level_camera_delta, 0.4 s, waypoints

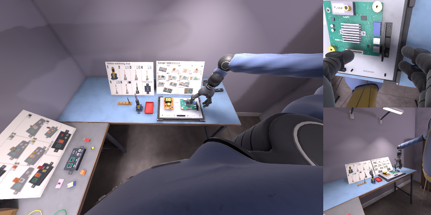R 296 694 540, -16 99 0, 99 16 -3, 84, tips 0 -53 179, 15 53 180, -15 53 180. Base. Head -22 54. Camera 1572, 0 81 58, 100 0 0

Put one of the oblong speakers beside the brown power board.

R501500500499499500569t500461498i500538498m500538498 B500500500
